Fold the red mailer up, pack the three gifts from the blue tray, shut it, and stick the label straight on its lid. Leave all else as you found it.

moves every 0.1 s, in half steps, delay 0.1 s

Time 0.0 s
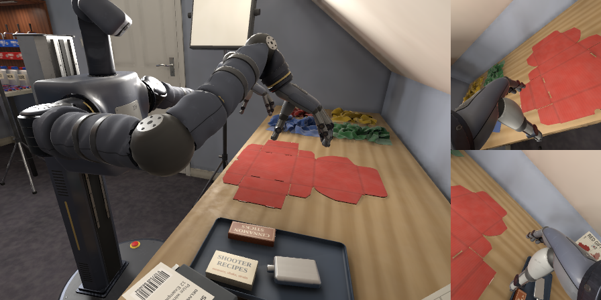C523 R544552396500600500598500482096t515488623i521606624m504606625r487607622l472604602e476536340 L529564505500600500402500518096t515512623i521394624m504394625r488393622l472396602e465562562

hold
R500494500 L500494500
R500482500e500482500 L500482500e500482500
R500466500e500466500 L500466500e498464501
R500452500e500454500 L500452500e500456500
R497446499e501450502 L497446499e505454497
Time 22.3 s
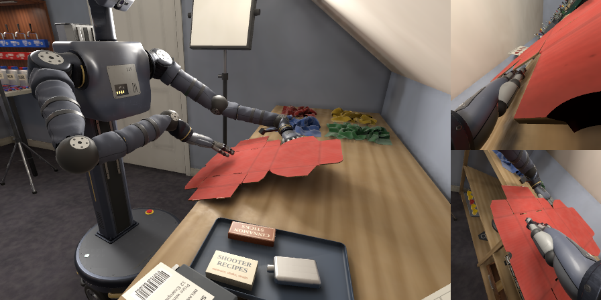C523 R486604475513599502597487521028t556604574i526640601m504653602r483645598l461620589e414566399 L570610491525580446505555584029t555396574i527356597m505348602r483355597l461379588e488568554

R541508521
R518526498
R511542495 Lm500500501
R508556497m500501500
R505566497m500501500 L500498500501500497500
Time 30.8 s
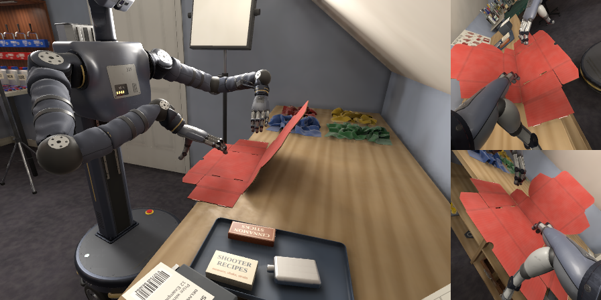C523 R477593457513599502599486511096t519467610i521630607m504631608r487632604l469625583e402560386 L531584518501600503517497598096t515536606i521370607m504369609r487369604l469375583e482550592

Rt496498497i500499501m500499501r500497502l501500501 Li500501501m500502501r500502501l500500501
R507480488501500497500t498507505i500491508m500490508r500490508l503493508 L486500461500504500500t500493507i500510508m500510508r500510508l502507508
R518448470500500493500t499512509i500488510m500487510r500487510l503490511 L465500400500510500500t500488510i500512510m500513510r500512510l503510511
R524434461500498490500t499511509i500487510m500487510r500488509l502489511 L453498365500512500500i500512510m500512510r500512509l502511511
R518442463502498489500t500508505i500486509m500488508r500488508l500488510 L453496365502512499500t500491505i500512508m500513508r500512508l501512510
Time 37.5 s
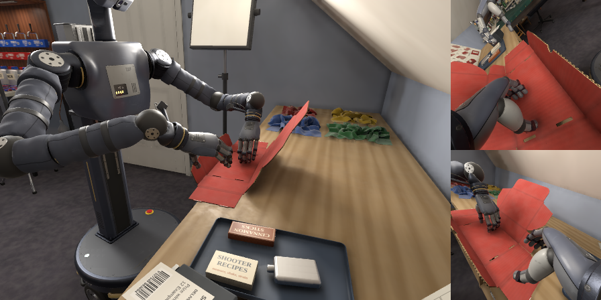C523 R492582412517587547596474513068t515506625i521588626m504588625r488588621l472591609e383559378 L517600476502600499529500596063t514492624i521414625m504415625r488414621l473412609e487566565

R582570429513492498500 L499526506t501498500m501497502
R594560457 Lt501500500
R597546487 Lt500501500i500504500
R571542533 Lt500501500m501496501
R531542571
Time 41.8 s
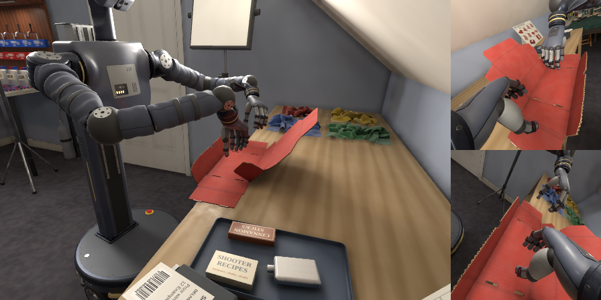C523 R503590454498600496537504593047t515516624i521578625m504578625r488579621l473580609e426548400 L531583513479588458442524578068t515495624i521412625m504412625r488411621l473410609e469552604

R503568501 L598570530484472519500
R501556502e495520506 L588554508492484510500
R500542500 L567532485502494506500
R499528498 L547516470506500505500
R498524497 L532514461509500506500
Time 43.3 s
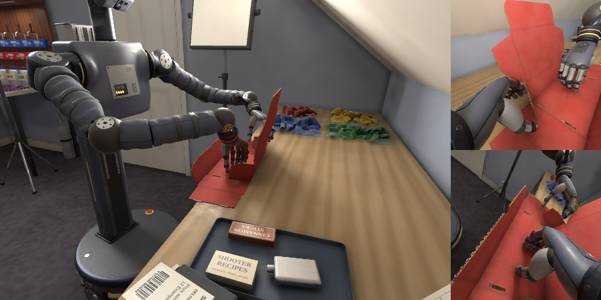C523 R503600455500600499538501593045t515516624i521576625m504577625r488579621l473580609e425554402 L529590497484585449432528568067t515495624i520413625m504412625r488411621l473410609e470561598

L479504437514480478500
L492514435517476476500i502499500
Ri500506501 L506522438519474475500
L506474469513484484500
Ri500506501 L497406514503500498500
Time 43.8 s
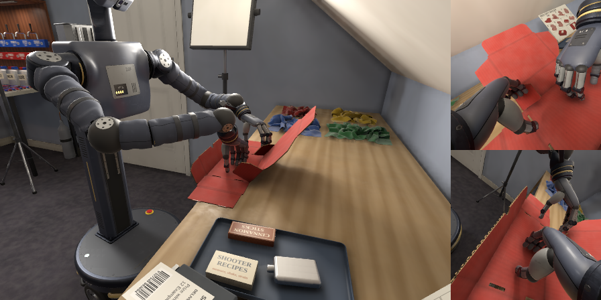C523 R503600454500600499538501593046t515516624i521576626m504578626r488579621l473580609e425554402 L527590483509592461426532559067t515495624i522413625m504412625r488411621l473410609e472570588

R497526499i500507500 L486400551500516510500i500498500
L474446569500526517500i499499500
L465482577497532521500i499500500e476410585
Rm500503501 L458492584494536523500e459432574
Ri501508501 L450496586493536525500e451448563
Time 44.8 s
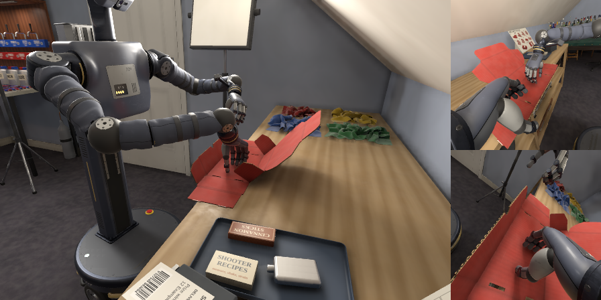C523 R503600454500600499538501593047t515516624i521577625m504578625r488579621l473580609e425554402 L495577519463583459453522586068t515495624i521412625m504412625r488411621l473410609e447559614

L433568536496510512500
Ri501509501 L467588515
L501580502
L529544492
Ri501510501 L553516485
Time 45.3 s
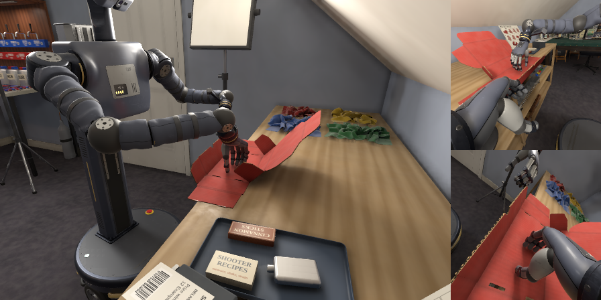C523 R503600454500600499538501593047t515516624i521577625m504578625r488579621l473580609e425554402 L487594523456580459456521587068t515495624i521412625m504412625r488411621l473410609e437567612

Rm499502501 L571506480
R498526497 L579500470
L580492457
Ri501510501 L565490443m499499500
L541492433
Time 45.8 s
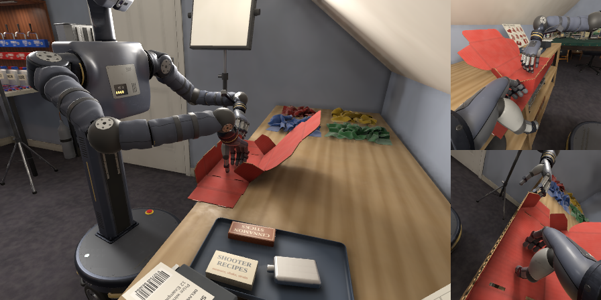C523 R503600454500600499538501593047t515516624i521577625m504579625r488579621l473580609e425554402 L506593512456580459456520588067t515495624i521412625m504413625r488412621l473410609e456568603

R497526499i501510501m500501501 L509492428
L479492430
L453496442
Ri501511500 L436506456i500498500
Rm500500501 L444482478501500494500i500498500
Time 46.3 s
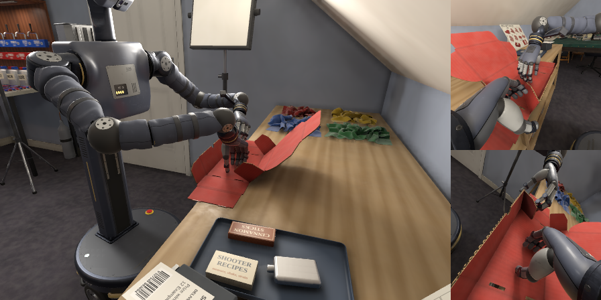C523 R503600454500600499538501593047t515516624i521577625m504579625r488579621l473580609e425554402 L496591497457580459456521587068t515495624i521412625m504412625r488412621l473410609e459571598

L472430502505498487500
L496418512507496485500i500499500
Ri501510501 L503456508
L503492501i500501500
L504502499i500501500
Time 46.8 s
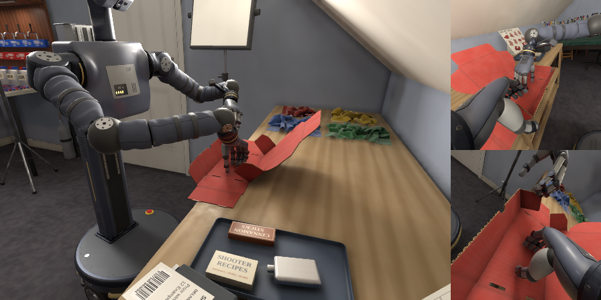C523 R503600454500600499538501593047t515516624i521578625m504578625r488579621l473580609e425554402 L495579498464585461456521587068t515495624i521411625m504412625r488412621l473410609e461564603

Rm500499501
R497526499
hold
L507504500
hold
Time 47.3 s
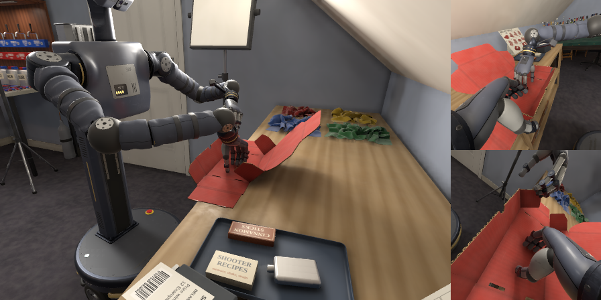C523 R503600454500600499538501593047t515516624i521578625m504578625r488579621l473580609e425554402 L495579499464585461456521587068t515495624i521412625m504412625r488412621l473410609e461565603

hold
R496526498
hold
L502502506500498500500t500504500i500496500m500496500r500496500l500496499
Ri500509501 L498504536502490492500t500513500i500487500m500488500r500487500l499490496e456504525
R496528498 L494506569503480483500t500519497i500483498m500480498r500484499l499484492e408524532
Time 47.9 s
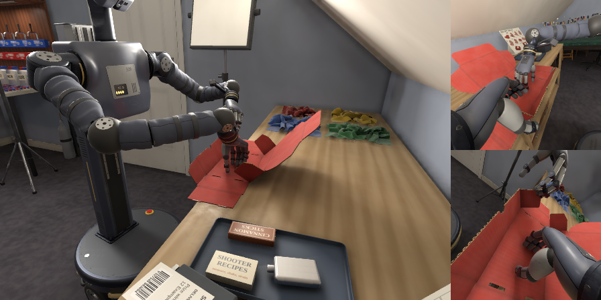C523 R503600454500600499538501593047t515516624i521578626m504578625r488579621l473580609e425554402 L495580503469586460453523585085t515503625i521402626m504404625r488403622l472404606e457565605

R496530498 L489508587503474479500t500521494i500477492m500477494r500476493l499481488e374548521
R497532499i500509500 L485516591501470480500t501522489i500477487m500475487r500478490l498478482e351550510
R498534497 L479528590499468481500t498523485i500480486m500479486r500479488l497481482e336540501
R498534497 L472548575493468486500t497516488i500485488m500486489
L463570559484472491500t500508493m500493494r500491493
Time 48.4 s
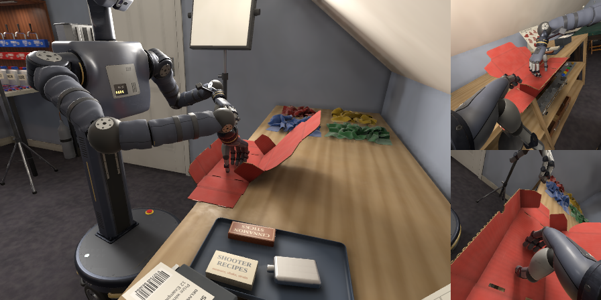C523 R503600455501600499538500593047t515516624i521577625m504578625r488579621l473580609e425554402 L490585524494588453437533570096t514534610i521374610m503372610r488374609l470378588e417576606

Ri500510501 L464590539481476494500t502503497r500495495
L471602525480480492500t502501498
L485606510480484489500
L500604500484488484500e450520442
L513596494489490484500e487516470
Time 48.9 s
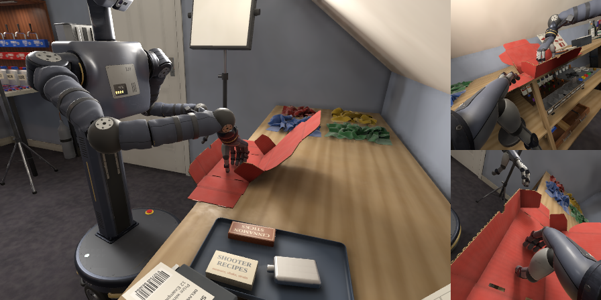C523 R503600455501600500538500593047t515516624i521577625m504578625r488579621l473580609e425554402 L484610529512578438431552551096t515536606i521370607m503370608r488369604l470377586e387581589

L520590491492492488500e510516483
Ri500511501 L533574487495496493500e530526484
L544556482e545530484
L552530481
L555504482
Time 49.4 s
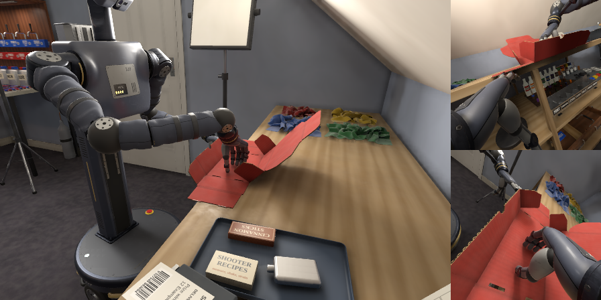C523 R503600455501600500538500593047t515516624i521577625m504578625r488579621l473580609e425554402 L495626525519574435433558546096t515536606i521370607m503370608r488369604l470377586e395588585

L540494487
L518498495
R496534498
hold
L504500499t500498503i500502503m501502503r500502502l502503504
L506476501t500491508i500511509m501511509r500511509l502511511
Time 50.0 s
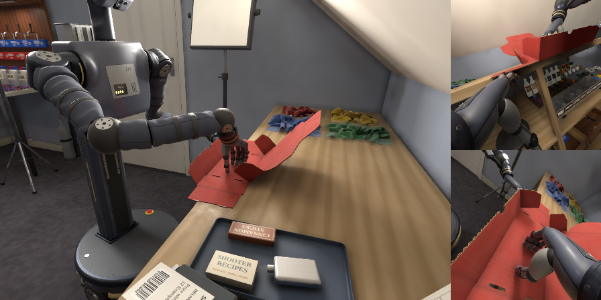C523 R503600455501600500538500593047t515516624i521577625m504578625r488579621l473580609e425554402 L498625524519574436433558546096t515536606i521370607m503370608r488369604l470377586e400589586

L509444503500504500500t500488510i500512510m500512510r500511510l502511511
L525418505493514500500t500489508i500514510m500513509r500512509l501511509
R498534497 L542404501484526501500t500492505i500512508m500512508r500512508l501511508
Ri500511500 L550394485478528503500i500513508m500512507r500513507l500511507
L547390466477526506500t500496502i500512505m500511504r500512505l500510506e596494524
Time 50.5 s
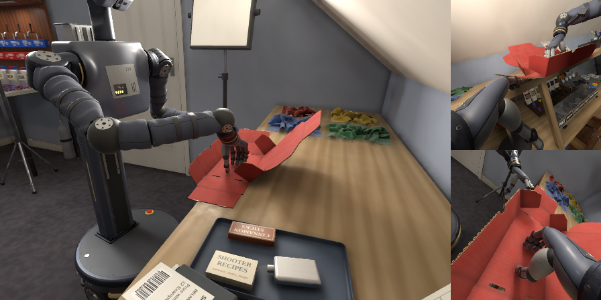C523 R503600455501600500538500593047t515516624i521577625m504577625r488579621l473580609e425554402 L504603523509568427440562550096t515522618i521392623m504390623r488389619l472397603e413586594

L535400449477522506500t500496503i500511503m500512502r500512502e586498509
Ri500512501m501501501 L525418434476516507500t500493504i501507501m500511501r500507501l500503501e568508490
L511440424477506506500t500492504i501504500m500506500r500506500l500501500
L501458424485496503500t500487504m500504500r500505500
L503484483507494503500t500488503
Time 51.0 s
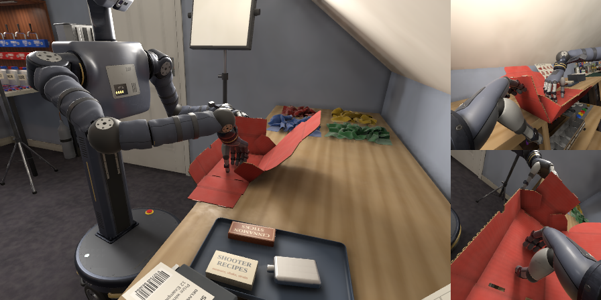C523 R503600455501600499538500593047t515516624i521578625m504578625r488579621l473580609e425554402 L509583508497554416442568545093t515513623i521406626m504404625r488401621l473406607e428588592

L511510565532496505500t500493501m500501500l499497499
L516548605538496503500t500490503i500507501m500504500
L513580597532496500500t500479503i500513501m500507500
L509570562519498499500t501475503i500515501m500508500
L505532525t501482501i500509500m500505500
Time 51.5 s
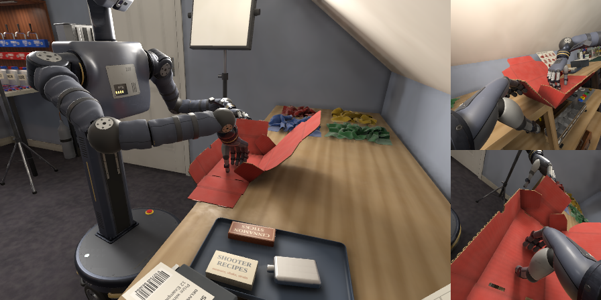C523 R503600454501600500538500593047t515516624i521578625m504578625r488579621l473580609e425554402 L510593525500572430439555557064t515491627i521415627m504410625r488404621l472404607e425580603

L505508504t500517497i500488499m500494500
R497534499 Lt499520497
L504504499t499518497
hold
R497528499t500505500i500499500m500495500r500495500l500495500
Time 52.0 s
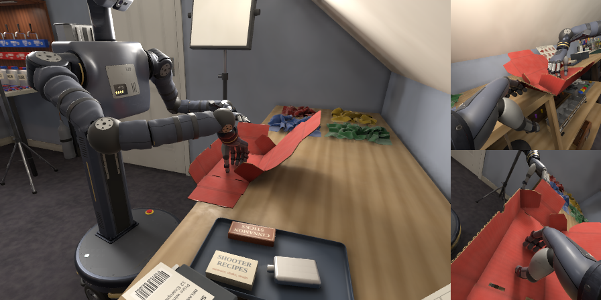C523 R503600454501600500538500593047t515516624i521578625m504578625r488579621l473580609e425554402 L510595526500573431439555558080t515500625i521405626m504406625r488404621l472404607e425579603

R499516498493502505500i500496500
R499494498493504505500i500495500m500495500l500495500
R498464494t500504500i500495500m500495500r500495500l500496500 L502500499
R499424496t500503500i500495500m500496500
R499386498t501512498i500494499m500497499e513442484
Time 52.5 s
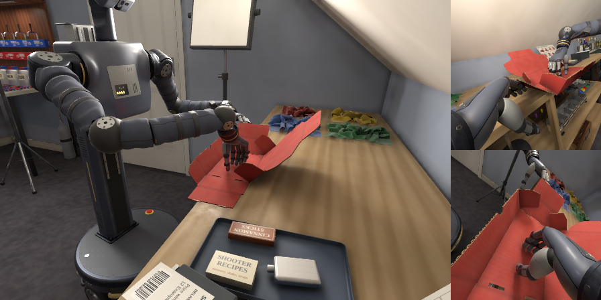C523 R503592454499600497539503592035t515522624i521571625m504572625r488571621l472573609e426550400 L511595526500573431439555558081t515501625i521405626m504405625r488404621l472404607e425580603

R503384491497500495500t499500500i500499500m500499500e512438482
R512422465494496485500t500507498i500496499m500497499
R524464433491492472500t499496501i500501501m500500501
R536484400489488459500
R541490390487488453500
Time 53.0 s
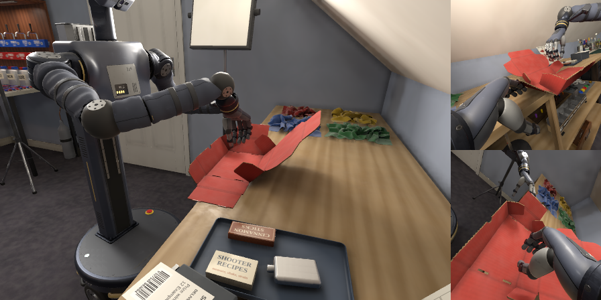C523 R508574444514599492536502593027t515527624i521569625m504569625r488570621l472573609e423542393 L511595526500573431439555558081t515501625i521405626m504405625r488404621l472404607e425579603

R535494406489490459500
R524508435492492471500
R513538469495496486500
R505560494
R501560502
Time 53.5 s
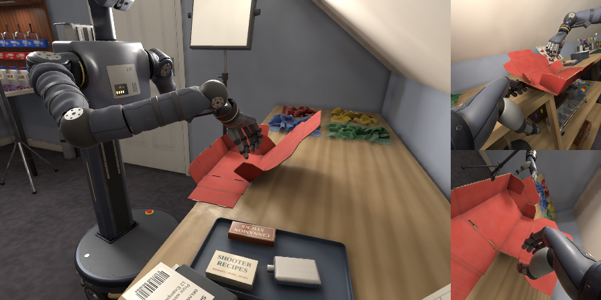C523 R515578426540591488530500595031t515524624i521570626m504570626r488570621l472573609e417547390 L511595526500573431439555558081t515501625i521405626m504405625r488404621l472404607e425579603

R497544499e493516500
R497522499
hold
hold
hold
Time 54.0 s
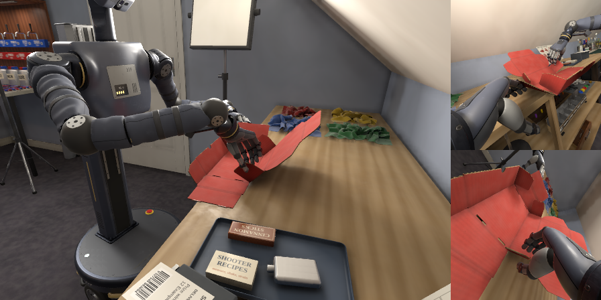C523 R515586426540591487530500595031t515524624i521570626m504570626r488570621l472573609e416549390 L511595526500573431439555558081t515501625i521405626m504405625r488404621l472404607e425580603

hold
hold
R498498501
R497498502
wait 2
Rt500501500i500497500m500498500l500499500
Rt500505500i500493500m500494500r500496500l500495500
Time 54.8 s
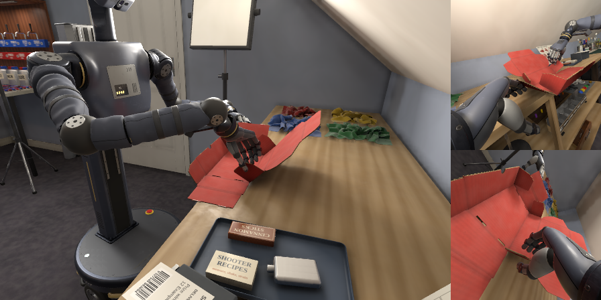C523 R515585426540591487530500595030t515524624i521569626m504570626r488570621l472572609e416549390 L511595526500573431439555558081t515501625i521405626m504405625r488404621l472404607e425580603

hold
Rt500505500i500493499m500494499r500496500l500495500
Rt500504500i500493499m500494499r500496500l500495500
Rt500504500i500494500m500494500r500496500l500495500
Rt500504500i500496500r500496500l500495500
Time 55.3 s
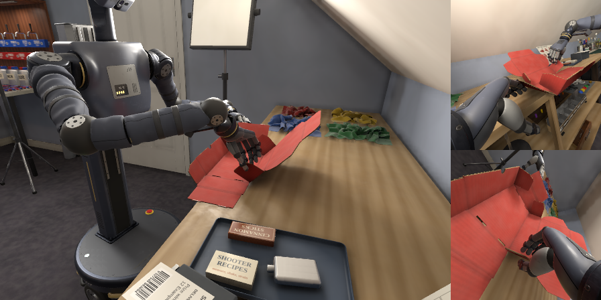C523 R515585426540591487530500595013t515531624i521558625m504560625r488564621l472564609e416549390 L511595526500573431439555558081t515501625i521405626m504405625r488404621l472404607e425580603

Rt500504500i500495500m500495500r500496500l500495500
Rt500505500i500494500m500495500r500496500l500495500
Rt500505500m500495500r500496500l500495500
Rt500505500i500496500m500495500r500496500l500495500
Rt500505499i500497499m500499499r500491500l500492500
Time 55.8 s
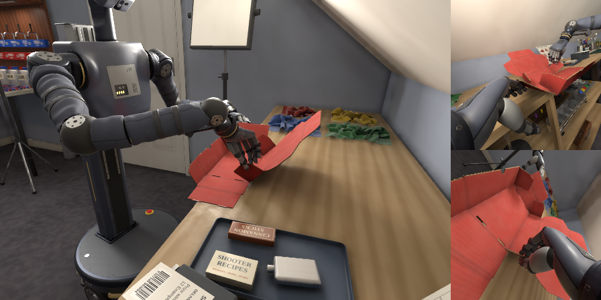C523 R515585427540591487530500595003t515536625i521552626m504554626r488558621l472557609e416549390 L511595526500573431439555558081t515501625i521405626m504405625r488404621l472404607e425580603

Rt501513495i499493497m500497498r500490500
Rt503521491i499489495m500495497
Rt503521490i499488494m500493496
Rt503521491i498486494m501492496r500498500l501498500
Rt502520492
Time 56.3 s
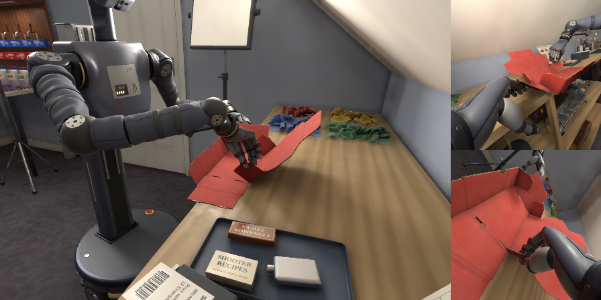C523 R515585427540591488530500595000t515539623i522552625m504554625r488548622l472550609e416549390 L511595526500573431439555558081t515501625i521405626m504405625r488404621l472404607e425580603

hold
hold
R492504503
R485506506
R480508509
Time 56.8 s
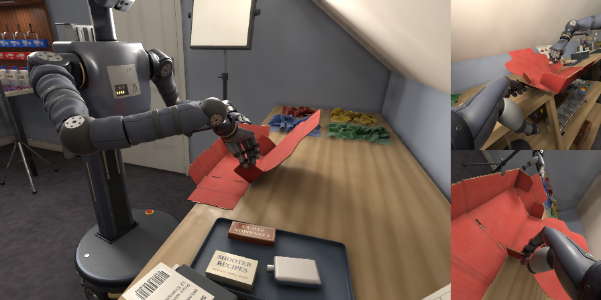C523 R514585427540591487530500595000t514539624i518552625m505553625r488546621l473549609e415550389 L511595526500573431439555558081t515501625i521405626m504405625r488404621l472404607e425580603

R477510513500500500500
R477514516
R475516517i501485494r499503502
R475522520
R474526518i501484493r498507503
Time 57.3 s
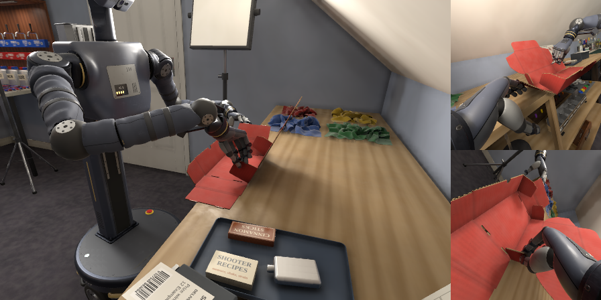C523 R508586431542590487530500595000t515540624i518552626m505553624r489541619l473549609e410552387 L511595526500572431439555558081t515501625i521405626m504405625r488404621l472404607e425580603

R477530516
R482530512i501483493r497511506
R488530508t502521491r497513508
R494530502
R501526502t500522491i493489495m499497499r496518510
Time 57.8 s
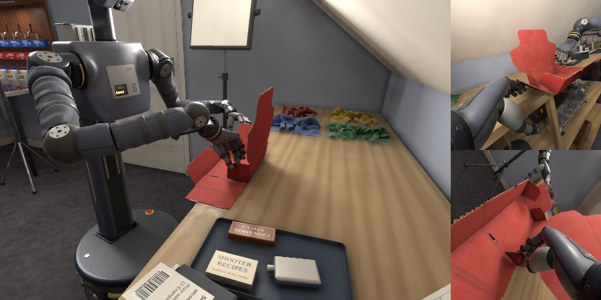C523 R504589434543589487530500595000t517537624i527549625m505550624r490537615l473549609e408554386 L510595526500572431439555558081t515501625i521405626m504405625r488404621l472404607e425580603

Rr498510507
hold
hold
R501524494i500486494m501496498
R500524493t501525488i500483492m501495497 L502502496
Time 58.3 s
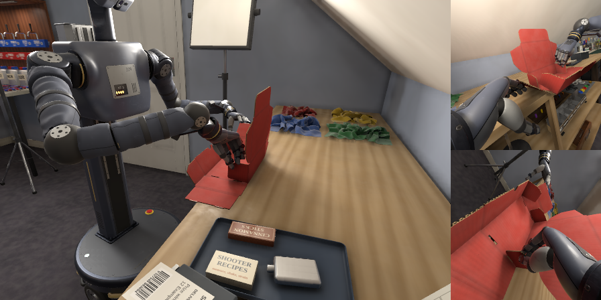C523 R504589435543589487530500596000t517539624i520552626m504551624r490537615l473549609e408554386 L510595526500572431439555558081t515501625i521405626m504405625r488404621l472404607e425580603

R500526493t504537478i499476488m501491495 L502504489497498495500
R501528494t504539476i498475487 L501500480492498491500
Rt504539476i499474487m501490495 L493482466484502494500e490518478
Rm501489495 L486462451477504499500e494518477
L481452440474504501500
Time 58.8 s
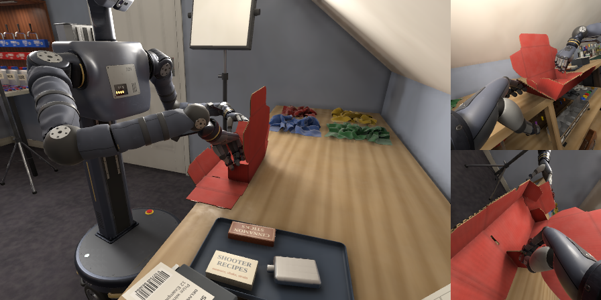C523 R504590434542590487530500595000t517541623i521553626m505552624r490537616l473549609e408555386 L508591519502564424442563551081t515501625i521405626m504405625r488404621l472404607e423583598

R502522496 L476454434473500504500
L470472431482486505500
L464490433489472505500
L463498443495464503500
L468500454497464502500i501500500
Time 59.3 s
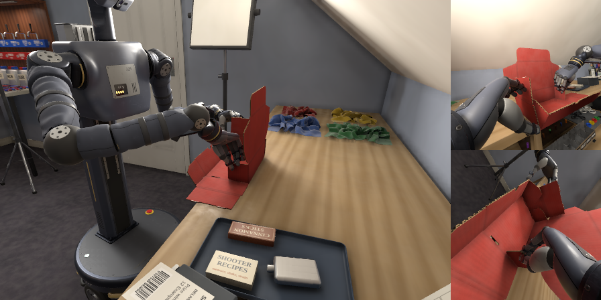C523 R504590434542590487530499595000t517541623i521553626m505552624r490537616l473549609e408555386 L500583503514553416434568531081t515501625i520405626m504405625r488404621l472404607e413588592

L473498458498468501500e438516460
L480500460499472503500e426536413
L491502462502476506500i502500500e434536397
L507504468505488507500t500501500e479526430
L525504476505498507500t500497500i501502500m500501500r500506500l500503501e526520470
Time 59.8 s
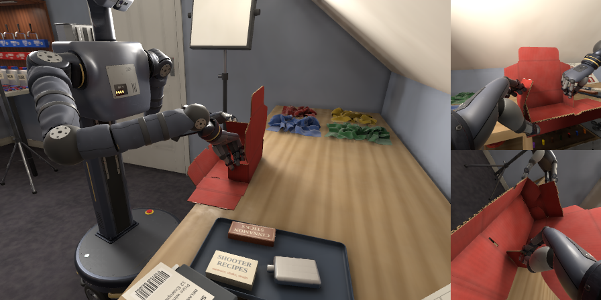C523 R504590434542590487530499595000t517541623i521553626m505552624r490537616l473549609e408555386 L497582494532553421426566514082t515502625i521405625m504405625r488404621l472404607e398594575

L541506479505504507500t501491501i500505501m500503500l500505502e556518490
L550506478506506505500t501487501i500506501m500504500e569518494
L547506477509506503500t500491501i500504501m500502500e567516488
L539508476516508506500t500496500m500502500r500502500l500502501e561516475
L526510470537510508500t501500500i500502500r500503500l500502501e568518461
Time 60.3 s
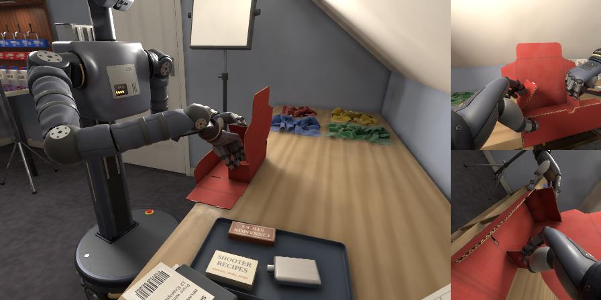C523 R505590434542590487530499595000t517541623i521553626m505552624r490536615l473549609e408555386 L506582489527558423425562521070t515494625i520409626m504409625r488410621l472409609e413598572

L515514468554510509500t501502500i501500500e579516456
L508520473561506504500t500502500i501499500m500499500e575512458
L504524481553504500500t500502499e561506468
L503520491532502500500
Li500499499
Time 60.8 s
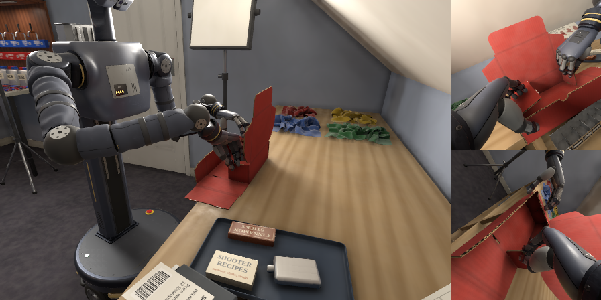C523 R505590434542590487530499595000t517541623i521553626m505551624r490536615l473549609e408555386 L507585485524584452425547546075t515498625i521409626m504408625r488412621l472411609e428601563

Lm500501500l500501500
Lt500502500i500497499m500498500r500493501l500493497
L504512499503502505500t500493500i500504500m500504500r500500501l500499500
L507510500t500487501i500508501m500506501
L507508500503504505500t500486501
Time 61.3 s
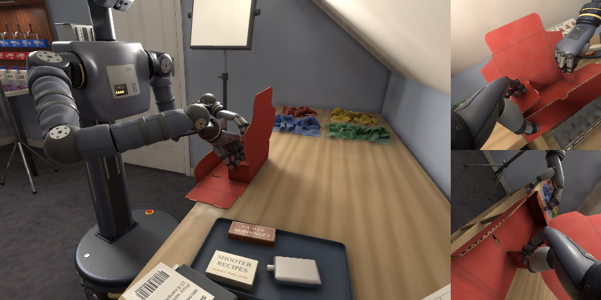C523 R505590434542590487530499595000t517541623i521553626m505551624r490536615l473549609e408555386 L507585485523585453425547547071t516495624i521412626m504407625r488410622l472409608e429601563

L509506499t500487500i500506500m500508500r500507500l500506501
L509506499502504503500t500493500
R500522500 L509506499502504503500t500498500i500500499m500505500
L508508502504504502500i500498500
L509508499504504502500t499495499i499500500m500505500r500505500l500501500
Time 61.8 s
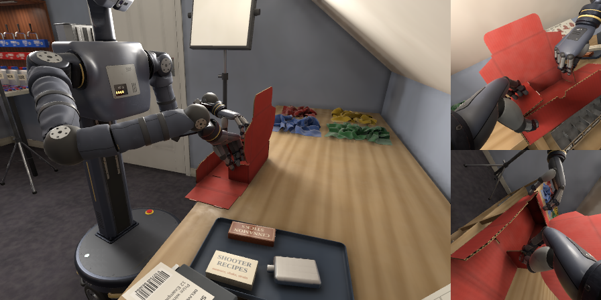C523 R505590434542590487530499595000t517541623i521553626m505551624r490536615l473549609e408555386 L508585485522585453426546549064t516493625i521416625m504411625r488414622l472415610e431600564

L509510499i500501500l500502500
L509510499504502502500
L509510499504502502500
L508510497t498495500i500499500m500502500
L506510498502502503500t499497500i500498500
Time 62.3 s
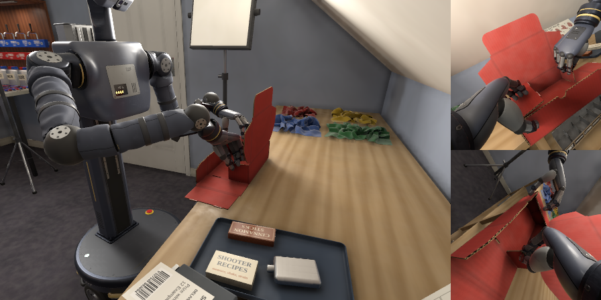C523 R505590434542590487530499595000t517541623i521553626m505551624r490536615l473549609e408555386 L509585484522586453427546551064t516494624i521416625m504414625r488416622l472417610e433600564

Lt499497500
Lt499498500i500498500
L506510501506506505500m500501500l500499500
L508510509518522509500t499500500i500496500m500498500r500498500l500496499
L514510517530536511500t499504500i500493500m500494500r500492500l500490498
L515510519531544510500t499507500i500491500m500492500r500490500l500489497
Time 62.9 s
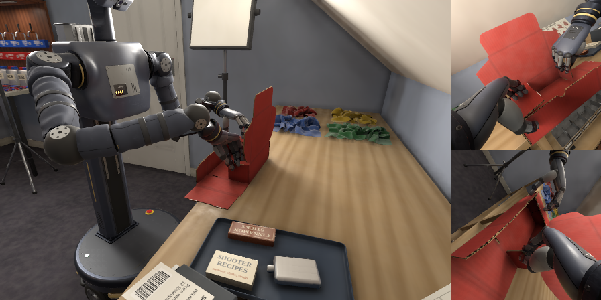C523 R505590434542590487530499595000t517541623i521553626m505551624r490536616l473549609e408555386 L509585486513591460434538565069t516496624i521411625m505411625r488414622l472412609e444596569

R500522500 L514510517528546505500t499507500i500494500m499493500r500490500
L515508514522546500500t498505500m499495501r500495500
R500522500 L518510512517544496500m499497501l500498500e551466518
L522512507511546495500t499500500e543472507
L523514501508546494500t500498500m500499501
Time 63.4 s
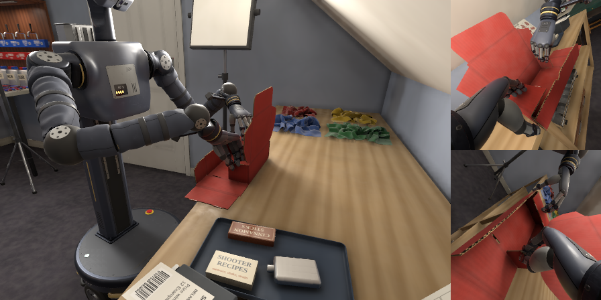C523 R505590434542590487530499595000t517541623i521553626m505551624r490536615l473549609e408555386 L512586490503596473462526589084t515503624i521405625m504404625r488404622l472404606e460586576

L522514500504544492500m500500501
L522516500500544493500m500501501
L524518500498548494500
L528522498498554497500m500503501
L534530493500564500500
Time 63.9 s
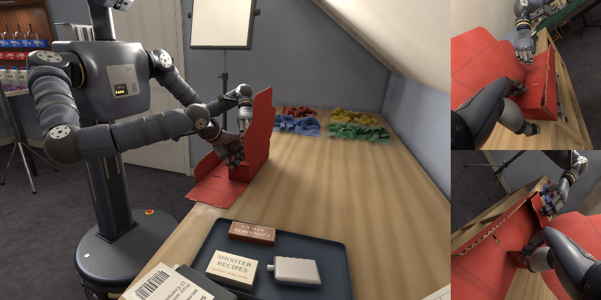C523 R505590434542590487530499595000t517541623i521553626m505551624r490536615l473549609e408555386 L517588489499596473504527596082t515501624i521405625m504402625r488404622l472404606e470581573

L535532495504564499500m501503500
L527524504518538495500m501503500
L514516510531512489500
L503512505537500487500m500502500
L497510495533500487500
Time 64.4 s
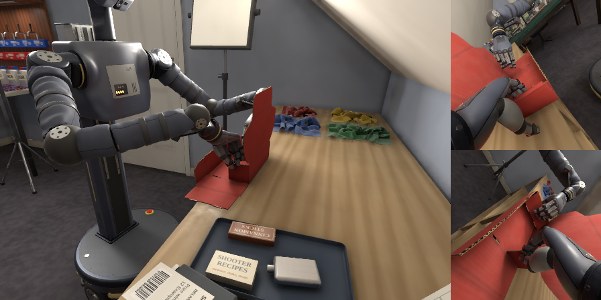C523 R505590434542590487530499595000t517541623i521553626m505551624r490536616l473549609e408555386 L522594490496599488537512592082t515501624i521405625m504405625r488404622l472404606e481573565

L498508494519500492500
L501506497506500498500i499501500
L503504501
hold
L503502498i500501500m499501500
